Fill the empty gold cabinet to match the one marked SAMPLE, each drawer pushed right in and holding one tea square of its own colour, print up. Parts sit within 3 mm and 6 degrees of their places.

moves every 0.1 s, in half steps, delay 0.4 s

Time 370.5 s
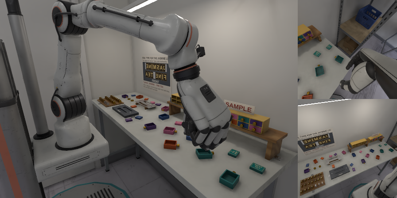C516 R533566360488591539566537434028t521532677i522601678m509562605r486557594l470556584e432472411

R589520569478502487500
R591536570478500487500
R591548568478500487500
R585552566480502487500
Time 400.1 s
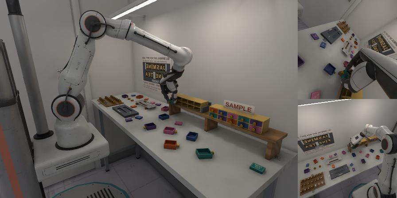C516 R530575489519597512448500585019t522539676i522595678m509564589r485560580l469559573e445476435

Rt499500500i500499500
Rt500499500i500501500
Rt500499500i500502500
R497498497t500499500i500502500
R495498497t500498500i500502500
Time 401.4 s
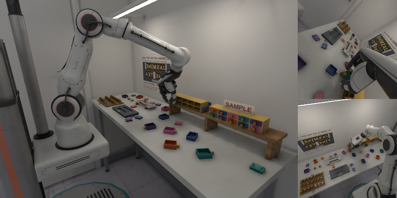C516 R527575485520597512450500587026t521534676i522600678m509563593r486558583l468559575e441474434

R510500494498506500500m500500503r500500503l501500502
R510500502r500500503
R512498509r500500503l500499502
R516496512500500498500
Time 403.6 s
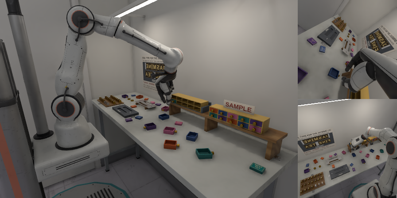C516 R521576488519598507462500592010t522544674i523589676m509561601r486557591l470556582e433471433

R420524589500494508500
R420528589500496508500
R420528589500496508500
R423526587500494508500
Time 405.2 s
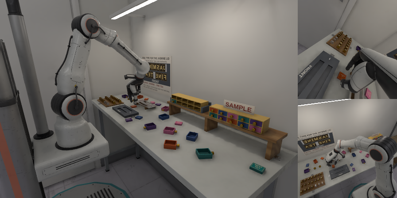C516 R468591546500600501451499587023t521536677i521598678m509562606r486557594l469556584e430474453

R500536498
R500530498
R500518498
R500506498
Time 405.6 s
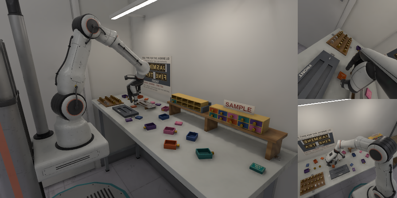C516 R468592546500600501451499587023t521536677i521598678m509562606r486557594l469556584e431474453

Rt500506500i500494500
Ri501489500
Ri500494500
Rt499507500i500494500
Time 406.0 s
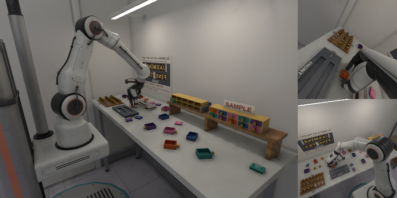C516 R468598546499600501451499587022t522536677i521598678m509562606r486557594l469556584e433476456

Ri500497500
Rt499507500
R498508500t500505499i501496499
Rt500508498i501493498m500500497r500500498l501500498
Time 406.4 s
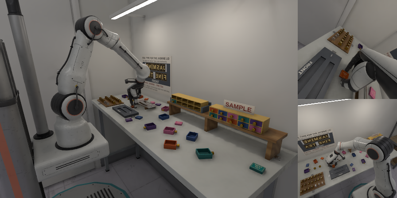C516 R469598546500600500451500587016t522538677i522590678m509562606r486557594l469556584e433476456

Rt500509497m500499495r500500496l501501496
Rr500500496
Rm500500495r500500496l501501496
Rt500510498i500494498m500500495r500500496l501501497
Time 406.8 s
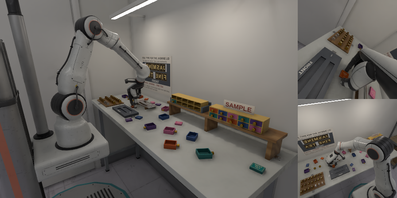C516 R469598546500600500451500587014t522539678i522588679m509562606r486557594l469556584e433476456

Rr500500496l500501497
R498500498t501510498m500500496r500501496l500501497
R499488496m500500496r500501496l500501497
R506476483502504500500
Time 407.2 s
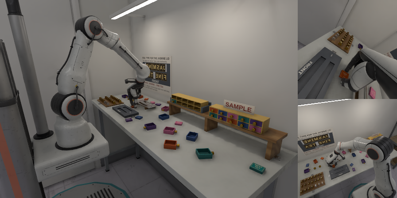C516 R469598546500600500451500587014t522539677i522587678m509562600r486557588l470557579e433476456

R516468458502508500500i501493498m500501496r499501497l500501497
R527474428502512500500
R539484402500516500500
R544492389498516502500m500501498r500502499
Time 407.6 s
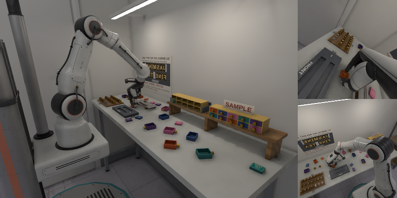C516 R469597546500600500451500587013t522540677i522588678m509562594r486558584l470558575e433476455

R545496383498518502500
R545496383498518500500
R545496381496518499500
R545496383496518501500
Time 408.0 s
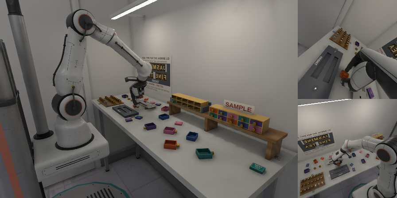C516 R474592532500600502459498591013t522540677i522588678m509563591r486559581l469559573e428472445

R545498381494518501500
R545496383494518501500
R545496383494518499500
R545496383496518499500
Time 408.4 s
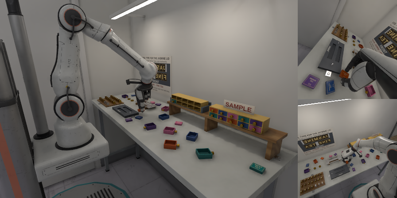C516 R484591507500600503472497596014t522540677i522588678m510564590r486560581l469559573e423469435

R545496381496518501500
R545498381494518501500
R545498383494518501500
R545498383494518501500
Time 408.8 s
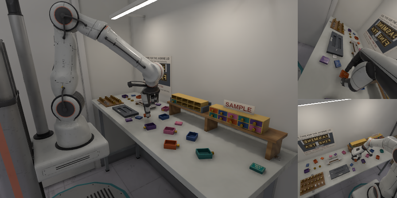C516 R495590478500600503488497599014t522540677i522588678m510564590r486560581l469559573e420468430

R545500383496518501500
R547500383496518501500
R547500383496518501500
R544500385496518501500
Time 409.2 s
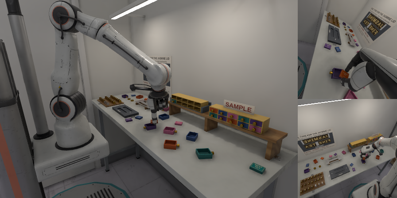C516 R505589453500600503502497600014t522540677i522588678m510564590r486560581l469559573e423469427

R542500388494518499500
R535500408494514499500
R524500438496510499500
R514500464
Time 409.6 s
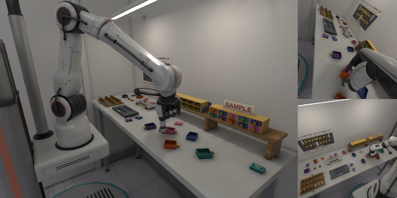C516 R515589427500600503516498599014t522540677i522588678m510564590r486560581l469559573e430471421

hold
hold
hold
hold
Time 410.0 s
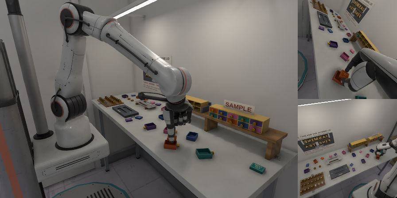C516 R521590410500600502526498597014t522540677i522588678m510564590r486560581l469559573e437473414

hold
hold
hold
R491504504
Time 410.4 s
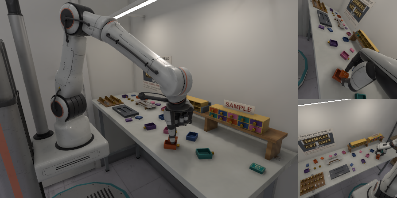C516 R522590409500600501526499597014t522540677i522588678m510564590r486560581l469559573e437474414

R484510507
R487512505
R491510502
R496508501
R498508502t501506499i501495499
R498506502t500502500i500498500
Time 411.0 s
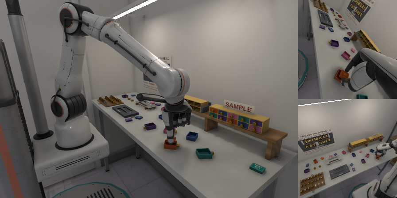C516 R520591410500600500526500597014t522540677i522588678m510564590r486560581l469559573e436473414

Rt500499500i500501500
Rt500499500i500501500
Rt500498500i500502500
R498498500t500498500i499502500
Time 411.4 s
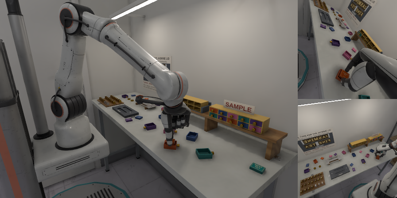C516 R519593410500600500526499597014t522540677i522588678m510564590r486560581l469559573e437473414

Rt500495500i499507500m500499502r500499502l500499502
Rt500491500i500511500m500499507r500498506l500498505
R500498502t500494500m500499505r500499505l500498504
Rm499499510r500499503l501496505
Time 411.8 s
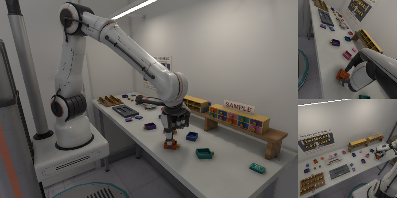C516 R519594410500600500526500597017t522538677i522590678m510564590r486560581l469559573e437473414

Rm499500508r500497505l501498505
R498498500m499500508r500497505
R500498500m500500503
R509500496502500509500m500500503r500500503l501500502
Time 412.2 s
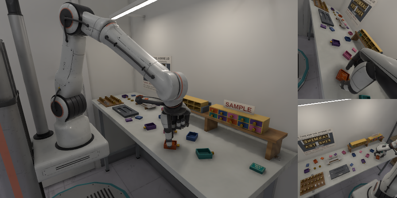C516 R519593410500600500526500597029t521531677i522600678m510562595r486558586l469557577e437473414

R518504494504500519500r500501502l501500502
R527512490506500526500l500500502
R529518490506500528500r500501502
R518518494504502519500
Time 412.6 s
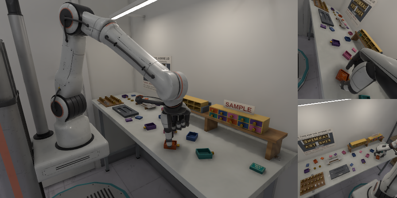C516 R519593410500600501526500597030t521531677i522602679m509562604r486555591l470555582e437473414

R506514499
hold
hold
R498498500
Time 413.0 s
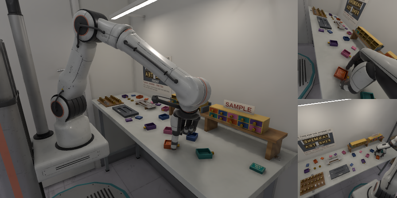C516 R524596408481598505526500597030t521531677i522602679m509562605r486557593l469555584e450480409

Rt500505500i499496500
Rt500510500i500490500
Rt500503499i500497499
Rt501508498i501491498m500500498r500501498l501501499
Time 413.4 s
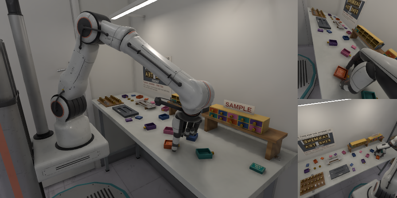C516 R524597408480598505526500596030t521531677i522602679m509562605r486557594l469555584e453482408

Rt501514496i501486496m500499495r500500496l501501496
Rt501519496i502482496r500500496
Rm500500495r500500496l501501496
Rm500500495r499500496l501501497
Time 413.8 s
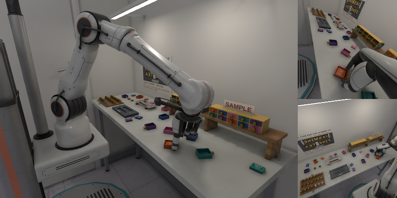C516 R524597408480598505527500596022t521536677i522597678m509562606r486557594l469555584e452482408

Rr499500496l501501497
Rm500500496r500501496l500501497
Rm500500496r500501496l500501497
R498496502
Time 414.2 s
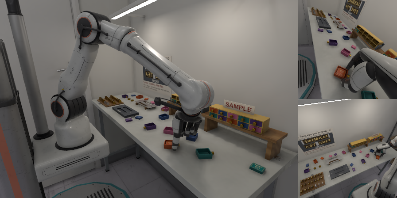C516 R524597408480598505527500596018t521539676i522595678m509561599r486557589l470557580e452482408

R498484502m500500496r500501496l500501497
R499472504500504500500
R502460517500522500500t502517496m500501497l500501497
R503456533500542500500m500502498r499502498
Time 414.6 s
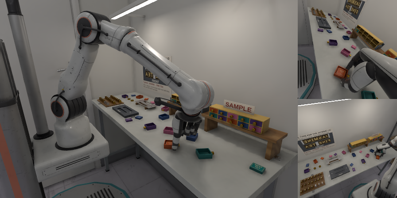C516 R524597408480598505527500596018t521539676i522595678m509561594r486558584l470558576e452482408

R503456552500564500500
R504462564502580500500
R503464566500584498500
R502468562501580496500
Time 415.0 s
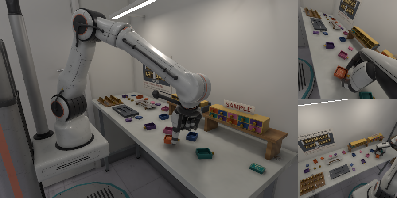C516 R524591411480598507538501593018t521539676i522595678m509562590r486558581l469559573e449479410

R502470556501570496500
R501474549501560496500
R503478542498550498500
R502482535498544498500
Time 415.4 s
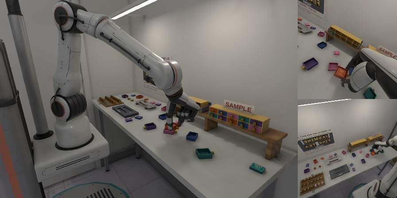C516 R526583424486598517582502557019t522539676i522595678m509563589r486560580l469559572e429470420

R502486529498536498500
R500488527500530498500
R501490523500528500500
R501492521498526500500
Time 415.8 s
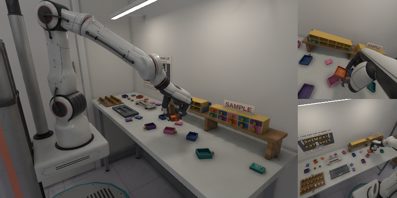C516 R527578434495598522599501516019t522539676i522595678m509563589r486560580l469559572e410468427

R501492521500524500500
R501492521500524500500
R502496519500522500500
R502496519500522500500
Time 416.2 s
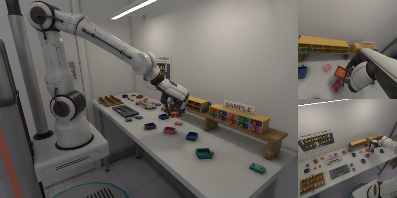C516 R528576440501598522600501492019t522539676i522595678m509563589r486560580l469559572e402468428

R500498518500524500500
R501496521500526498500
R501498523500528500500
R503498525500530500500
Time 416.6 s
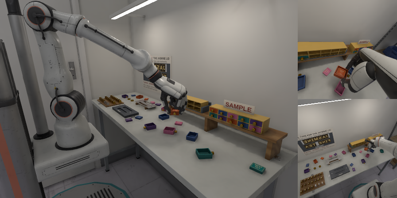C516 R529575444505598521597501475019t522539676i522595678m509563589r486560580l469559572e399468427

R504500530500538500500
R504500536500544500500
R506500546500552500500
R510500554500558500500
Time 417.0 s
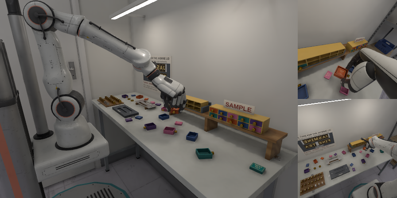C516 R529574448509597520591500458019t522539676i522595678m509563589r486560580l469559572e399468426

R516502549500548500500
R518502539502532502500
R514502522502516502500
R506502508
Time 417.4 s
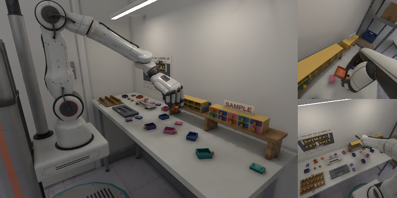C516 R530574457517597515568500427019t522539676i522595678m509563589r486560580l469559572e407468427

hold
hold
hold
hold
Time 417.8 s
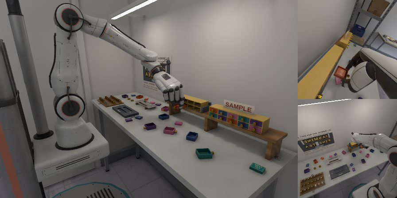C516 R534575464520597511551499414019t522539676i522595678m509563589r486560580l469559572e420469435

R498498498
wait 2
R504498501
R509498506500500498500
R510498509
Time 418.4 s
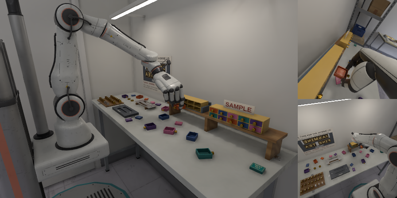C516 R534575464519597512551500414019t522539676i522595678m509563589r486560580l469559572e420469435

R510498509502498498500
R514498509
R518498512
R521500515
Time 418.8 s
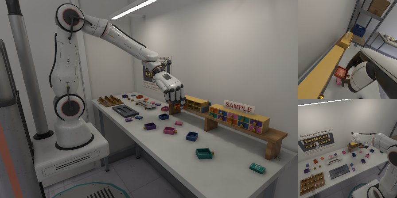C516 R535574465520597512551500414019t522539676i522595678m509563589r486560580l469559572e421469435

R522500513
R518498510
R511498505
hold
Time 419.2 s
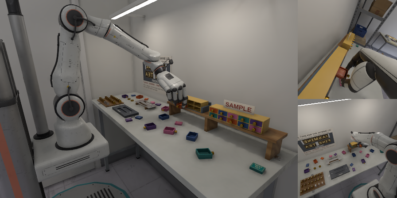C516 R539574468520597513552500415019t522539676i522595678m509563589r486560580l469559572e423469437

R500498500
hold
hold
Rt501512497i501487497m500501500r500501499
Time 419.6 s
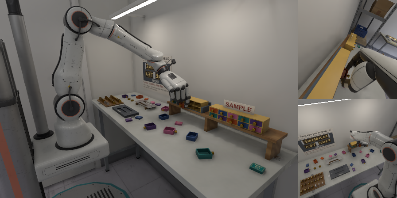C516 R543574470520597513552500415019t522539676i522595678m509563589r486560580l469559572e427470439

R500500500t500504499i500496499m500501500r500501500
Rt500499500i500501500m500499500r500499500
R498498498t500499500i501501500m500499500r500499500
Rt500498500i500502500
R495498497t500498500i500502500
R489498493t500497500i500503500
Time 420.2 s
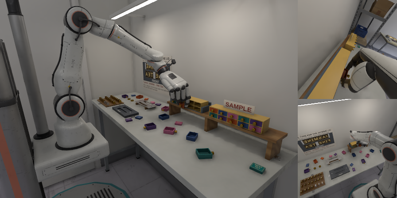C516 R543575470520597513552500415020t521538676i521596678m509564589r486560580l469559572e427470439

R482498488t500497500m500500501r500500501l500500501
R473498482t500497500m500499508r500499506l500499502
R469498481m500498510r500499505l501497507
R476500488m500498510r500498510l502496507
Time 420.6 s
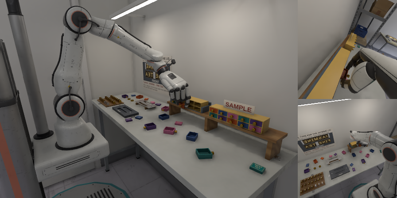C516 R542575470520597513552500415024t521536676i522599678m509563589r486559580l469559572e427470439

R485500501m500500508l501498507
R485502519m500500503r500499506l500499505
R481506531m500500503r500500503l500501504
R481506531m500501503r500500503l501500503
